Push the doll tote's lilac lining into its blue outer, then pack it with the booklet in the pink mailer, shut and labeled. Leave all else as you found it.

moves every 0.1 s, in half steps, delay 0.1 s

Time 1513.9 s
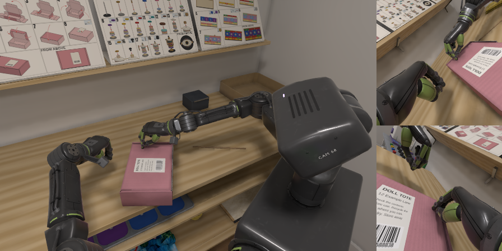C535 R458660441459591509412458520000t517554618i525549625m506543619r490542559l478541554e573613450 L432651409506594535482535408000t514458619i519452624m506454623r490460561l479460555e446627298

Rt504526483i496481490m498493497r500501498l500501498 L573488441496470498500t500505501i504500500m500497501l500500498
Ri496481490r500501498 L582490436496466498500t499509502i501497501m501496502r500499497l500499498
L587490435496466498500t499508502i501497501r500499498
Rt504522486i497485492m498496499r499501498l500501498 L587492442496466498500t500500501i500501500m500501500r500499500l500499500
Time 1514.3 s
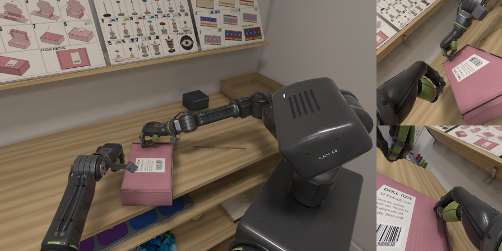C535 R458660441459591509412458520000t515554619i523549625m505541617r490543556l478542551e573613450 L448649396498594533504533406000t514464621i524451625m505451625r490459558l478459553e444623281

Rt502514491i498489495m498499502r499501498 L590496455496468498500t503481493i497510496m499510494l500500501
Rt500507495i500493498m498502504r500501498l500501498 L597500466496470498500t505466483i494517491m498517489
Rt499498499i501498500m498506506r500501498l500501498 L603504479499472498500t505471484r500499498l500499499
Rt498486505i500504501m499508505r500501498 L605508488499474498500t503483491i496510495m501508495l500499498
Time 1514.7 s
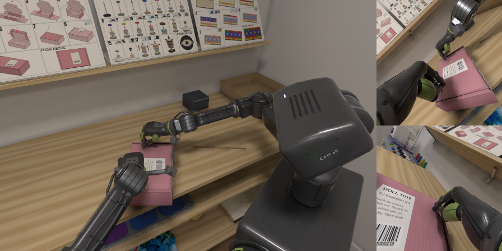C535 R458660441459591509412458520000t515558616i526547624m504542620r490544555l477543549e573613450 L465648387492595530524531408000t514456619i523454624m503456622r490458558l478459553e444624281

Rt498487505i500504501m500508505r500499501l501499502 L607510491497474500500t501491495i498506497m499505497r500499497
Rt498488505r500498503l501498504 L603510492498474501500t499499499i499502499m498500500l500499498e518508621
Rr500498505l501497505 L594514494500478500500t498508502i500498501m500497502r499499498l500499498
Rm499507505r500499504 L577522498499482498500t499512503i501496502m502494503
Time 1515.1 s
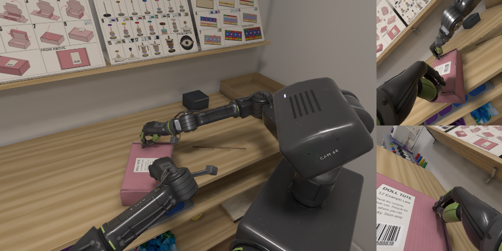C535 R459660441459591510412458520000t516555617i526550625m505542621r490543555l478542550e573613450 L488650384486595528542532415000t515456618i524453624m503456622r490457556l478458551e446627301

Rl501499502 L552534503497488500500r500500501l501501501
Rt496489504i501502501r500500502l501500501 L528544508498494501500i500499500r500501503l501502503
L511550509t501488497i497507497m499506497r500501505l501502504
Rt496489504l500500501 L502546509t504472488i495515492m499514491r500501503e506520498
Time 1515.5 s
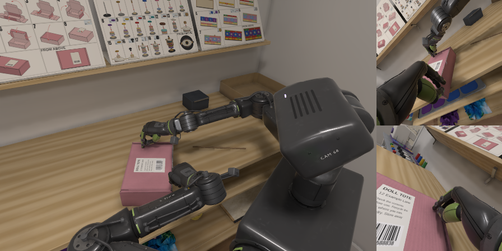C535 R459660441459591509412458520000t516554617i526550625m504542621r490542559l479540554e573613450 L499657385484595527550531419002t514467621i525450626m505450625r490458556l478458551e452632317

Ri501502500 L501532507t505465481i494518490m499517488r500499500l501500500
Rt496489503 L500518506t504476488i498513493m499512493r500499497l500499498
Lt503485493i501510496m498508496
L500500497t501493497i501505498m498503498r500499498l500499498
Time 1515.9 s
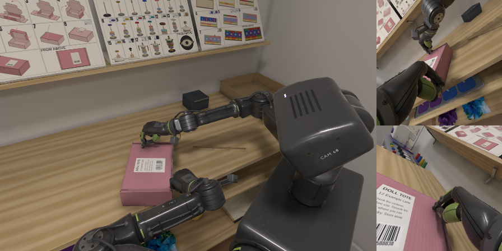C535 R459660441459591510412458520000t516554616i526550625m504542621r490542560l478540555e573613450 L500665387484595526550531419000t514457619i521453624m506454623r490457558l479459552e453636316

Rt495489504 Lt499501500i501501500m497499500r500499498l500499498
Ri501502501 Lt498509502i500495502m497495502r500499498
L497498497t499510502r499500500l501500500
L492498496t499507502i500498501m500497502r500501502l501501502
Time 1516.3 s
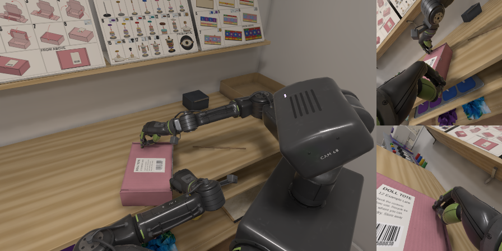C535 R459660441459591510412458520000t516552616i527552626m505542621r490542560l478540555e573613450 L500665387484595526550531419000t515460620i525451625m504452624r490457555l478458550e453636316

Ri500499500 L482498494t501489496i498506497m500506497r500502504l501502504
L470498489t504472488i495515493m499514491r500501503
L463498487t506465482i494518490m499518488r500500501l500500501
Rt496491503i499499499m498508505 L460496484t504474486i495513493m498513491r500499498l500499498
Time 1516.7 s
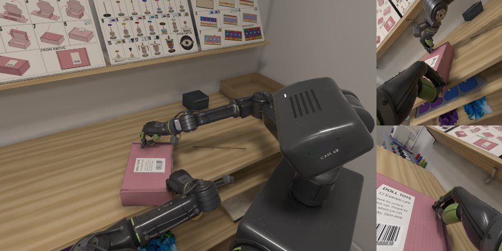C535 R459660441459591510412458520000t516551617i528553626m505542621r490542560l478540555e573613450 L496665386484595526550531419000t515458619i524454624m506453623r490458559l479460553e451635312

L458496481500498500500t502482491i496508496m496509495
L459498479t502490495i499506497m497505497r500499498l500499498e483486449
L461500478t500498498i500502499m497501499r500499498l500499498e485484448
Rm499505503 L461500478t499507501i500497501m497497501r500499498
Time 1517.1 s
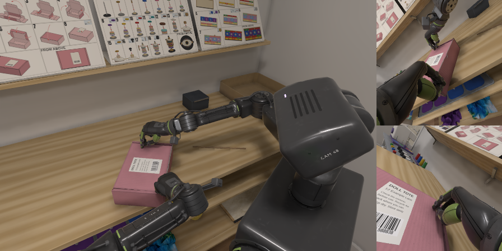C535 R459660441459591510412458520000t515549617i527552625m504545623r490542560l478540555e573613450 L487665382484595526551531419000t516457619i525454624m507453623r490457557l478458551e448633301

Rt496495502i499499500 L460498481t500512503i500495502m501495503
Ri498499500m500503502 L457498484t500510503r500501501l501501501
L456498485t500500501i499501500m501500500r500501503l501501503
Ri498499500 L457498486t502480492i497511495m499509494r500501504l501501504
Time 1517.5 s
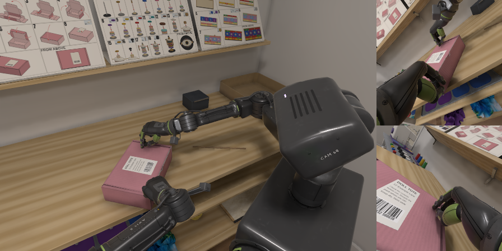C535 R458660441459590510412457520000t514546619i526551626m503548625r490542560l478540555e573613450 L478665378484595526550531419001t515466621i525449626m505450625r490457555l478458550e445631289

L458498488t505466483i494519490m498517489r500500502l500501502
Rt497498501 L457498489t505469483m500514490r499500499l500500499
Rt497499501i499499499m500499500 L457498492t503481490i496512494m500508495r499499497
L456498495t502489494i498509496m499504498l500499498
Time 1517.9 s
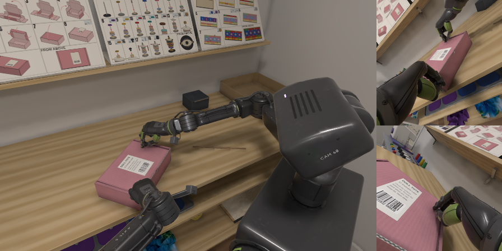C535 R458660441459590510412457520000t513544619i524551626m503550626r490542560l478540555e573613450 L468665376484595526551531419000t516454618i523452624m505457621r490458558l478459553e445629279

Rt498500501 L456498495t500497497i501507497m498500500r500499498l500499498e500482469
Rm501498499 L459498495t499504500i503504499m499496502r500499498l500499498
Ri500499500 L468492496t498513503i501497501m500493504r500499498l500499498
L481486493500502500500r500500501l501500500
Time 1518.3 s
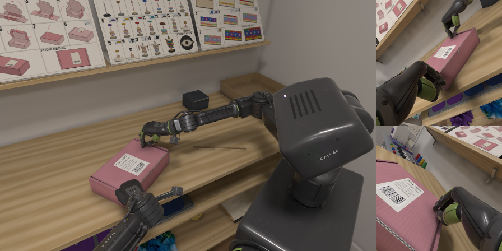C535 R458660441459590510412457520000t512544620i524550625m503551626r490542560l478540555e573613450 L458665374484595526551531419000t516457618i525451625m504456621r490456555l478458550e445626271

L489474493500508500500m500494504r500501503l501501503
L497462497500516500500t500498500i499502500m500499500r500502504l501502504
L498456504500522500500t502479493i496511496m499509494r500502503
L494458518501530502500t505466484i494518491m499517489r500501501
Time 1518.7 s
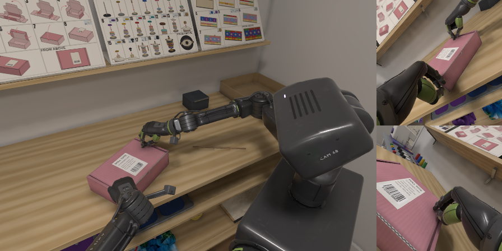C535 R458660441459590510412457520000t512544621i524550625m504551626r490542560l478540555e573613450 L456659374486595527543531415000t515464620i524450626m504451624r490458558l478459553e446621267

L486466533503536500500t505470483i495517490m500515490r500499499l500499499
L482478547504536499500t503480489i496513493m500509494r500499497l500499498
L480486556506536500500t501489494i498510496m499506497
L476490562506538500500t500496498i500506498m498502500r500499498l500499498
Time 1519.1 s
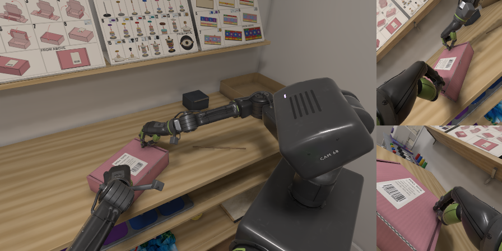C535 R458660441459590510412457520000t512544621i524550625m504551626r490542560l478540555e573613450 L452653382494595532520532408000t516455618i523451625m506456622r490458557l478459552e445617270

L476492562506538500500t498504501i500502500m498498502r500499498l500499498
L476492559506534500500t497512503i501497501m498494504r500499498
L480492551504528502500i501497501r499500500l501500500
L488494536504522502500m500495502r500501502l501501502e499512540
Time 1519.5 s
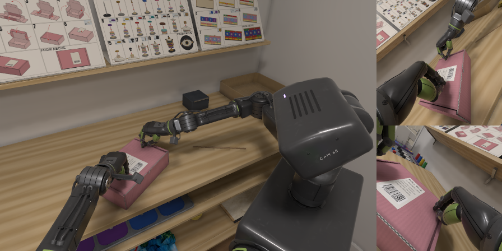C535 R458660441459590510412457520000t512544621i524550625m504551626r490542560l478540555e573613450 L448652394502593535498535407000t516458619i525451625m505455624r490457555l478458550e443615279

L495496519504514502500t501490496i498506498m500505496r500502504l501502504e499506524
L499498508t504472488i495514493m499513491r500501503
Lt505465482i493519490m499517488r500500501l500500501
L502496499500500500500t504474486i495512493m498513491r500499498l500499498
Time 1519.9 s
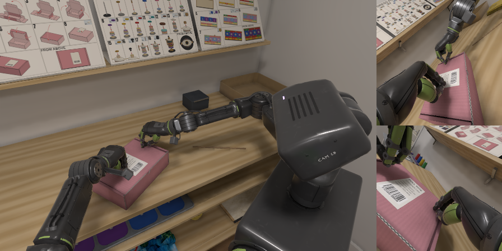C535 R458660441458590510412457520000t512544621i524550625m504552626r490542560l478540555e574614450 L446651400505593537487537408000t515458618i524454624m506454623r490458558l478460553e443617285

Lt501482491i496507497m497509495
Lt501490495i499506498m497505497r500499498l500499498
L506502500500502500500t499498498i501503499m497501499r500499498l500499498
L516510507500504500500t498507502i500498501m499497502r500499498
